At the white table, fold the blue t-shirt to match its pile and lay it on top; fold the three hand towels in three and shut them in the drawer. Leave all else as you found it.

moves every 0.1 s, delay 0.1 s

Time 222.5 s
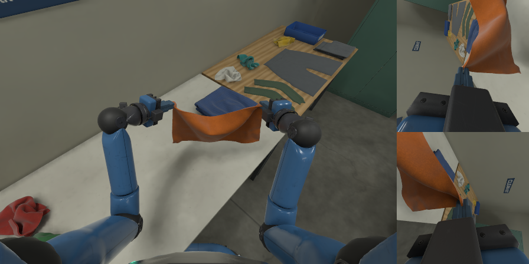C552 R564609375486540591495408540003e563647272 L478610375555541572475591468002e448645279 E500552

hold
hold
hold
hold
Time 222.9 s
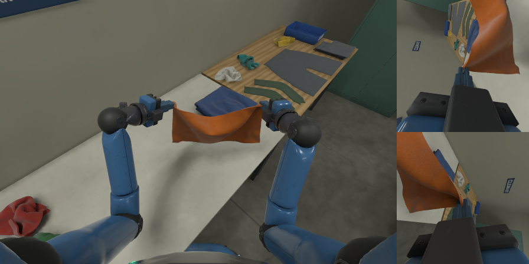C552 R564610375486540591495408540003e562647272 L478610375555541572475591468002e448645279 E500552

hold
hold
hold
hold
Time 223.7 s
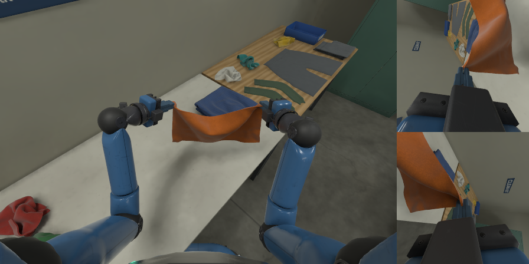C552 R564610375486540591495408540003e563647272 L478610375555541572475591468002e448645279 E500552

hold
hold
hold
hold
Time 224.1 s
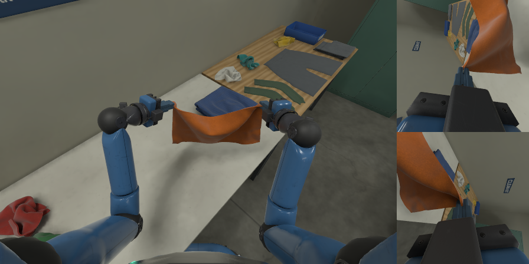C552 R564610375486540591495408540003e563647272 L478610375555541572475591468002e448645279 E500552

hold
hold
hold
hold
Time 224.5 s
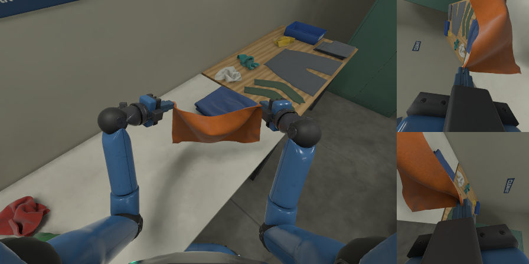C552 R564610375486540591495408540003e563647272 L478610375555541572475591468002e448645279 E500552

hold
hold
hold
hold
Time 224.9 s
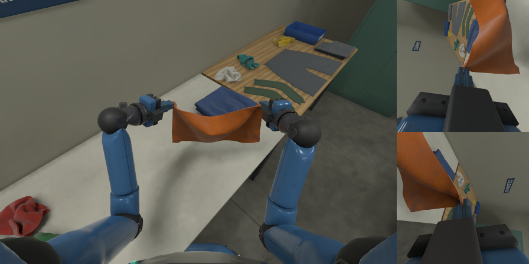C552 R564610375486540591495408540003e563647272 L478610375555541572475591468002e448645279 E500552

hold
hold
hold
hold
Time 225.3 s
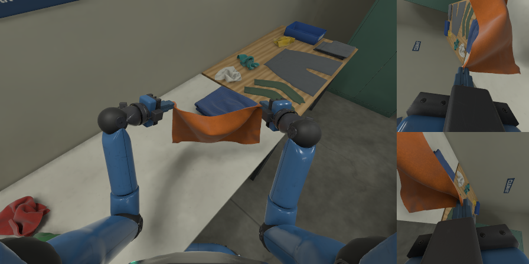C552 R564610375486540591495408540003e563647272 L478610375555541572475591468002e448645279 E500552

hold
hold
hold
hold
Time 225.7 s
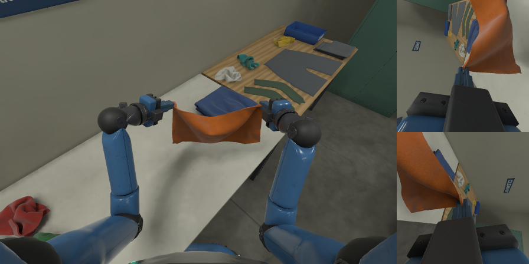C552 R564610375486540591495408540003e563647272 L478610375555541572475591468002e448645279 E500552

R502500499499503500500 L501500506499501499500
R504501498499506501500 L503501514497503497500
R506502497498509501500 L505503522495504495500
R508504496497512501500 L507504527494505495500
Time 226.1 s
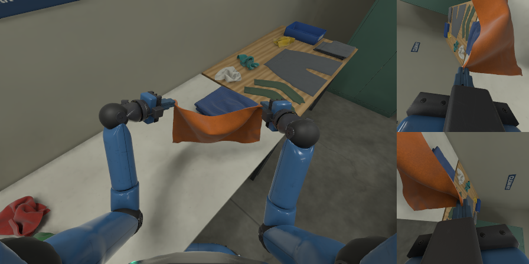C552 R566610375493542591499409542003e562647272 L480610380560542568478591464002e448643284 E500552

R508505496497513501500 L508504529494505495500
R508505496497513501500 L508505529495505495500
R507505495497512502500 L508505528495505496500
R507506495497512502500 L509505527495504497500
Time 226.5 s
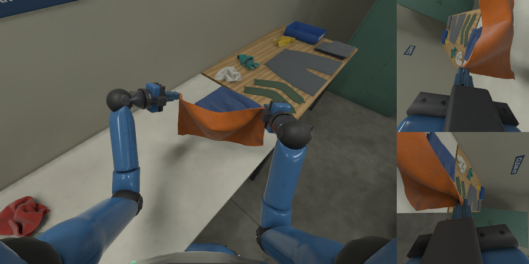C552 R569613373509546588509411545003e560648271 L483613393568542559481589458002e447637295 E500552

R506507496497512501500 L510506527496504498500
R504507497498512501500 L511507527497503499500
R503507498498512501500 L511507527497502500500
R503507498498512501500 L512507526498502501500
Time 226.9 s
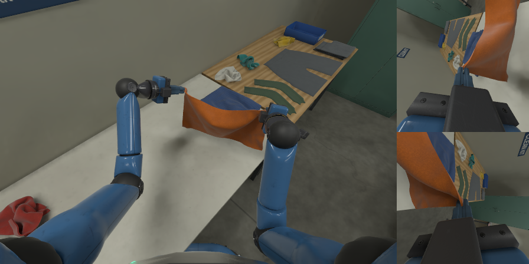C552 R571616371525549583519413546003e557648271 L488616405572544553481587454002e448630305 E500552

R502508497498511501500 L512507526499503502500
R500509496497511502500 L513508526499504503500
R499509495497511502500 L514510525499504504500
R498510495497511502500 L514511524500505505500
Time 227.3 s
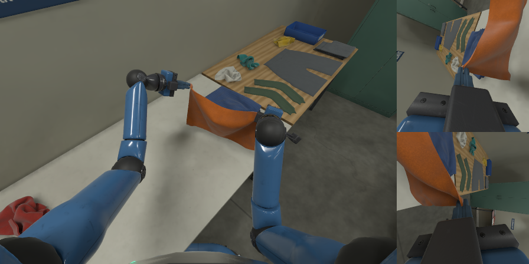C552 R571620370537553576529415545003e555647271 L494620417573548548475585454002e450620314 E500552

R497511494497511502500 L514511524500506505500
R497511493498511502500 L515511524500507506500
R497511493498510502500 L514511521500506506500
R497510494498508501500 L512509518500505505500
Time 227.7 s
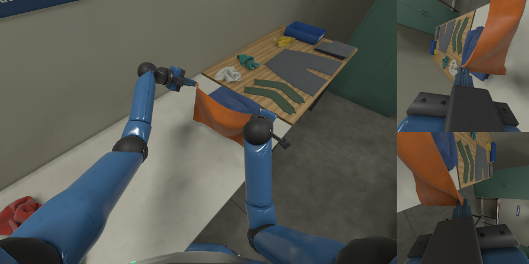C552 R570625367547557567538418542003e553647271 L500625427574554540464583456002e453606325 E500552

R497507495498506501500 L509507513500504504500
R498505496499504501500 L507504508500503503500
R499502497499502501500 L503502504500502502500
L501500501
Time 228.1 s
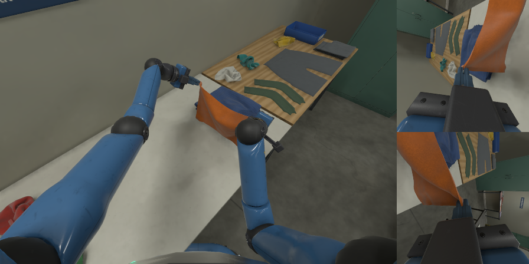C552 R569627365551559563542419542003e552647271 L503627432574557536459581458002e455594330 E500552

R499500500500500500500
R500500500
hold
hold
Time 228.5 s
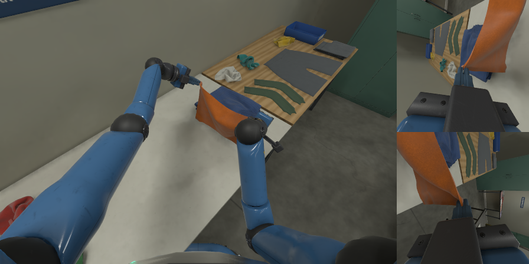C552 R569627365551559563542419542003e552647272 L503627432574557536458581458002e455594330 E500552

hold
hold
hold
hold
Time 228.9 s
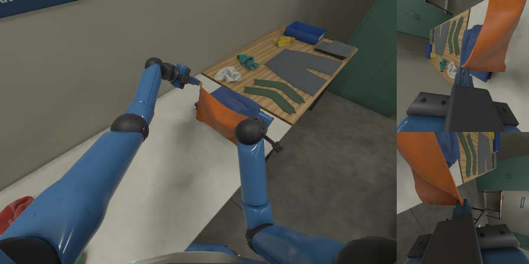C552 R569627365551559563542419542003e552647271 L503627432574557536458581458002e455594330 E500552

hold
hold
hold
hold
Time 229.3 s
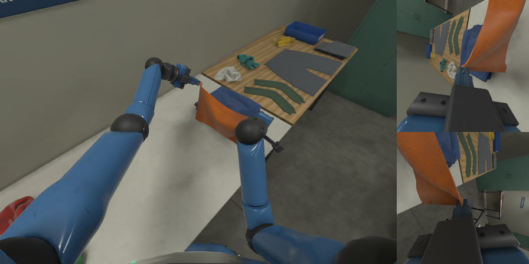C552 R569627365551559563542419542003e552647271 L503627432574557537458581458002e455594330 E500552

hold
hold
hold
hold
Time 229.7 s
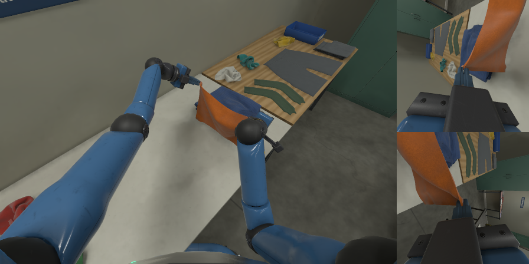C552 R569627365551559563542419542003e552647271 L503627432574557537458581458002e455594330 E500552

hold
hold
hold
hold
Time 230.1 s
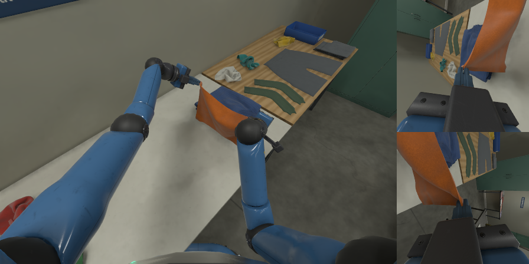C552 R569627365551559563542419542003e552647272 L503627432574557537458581458002e455594330 E500552

hold
hold
hold
hold
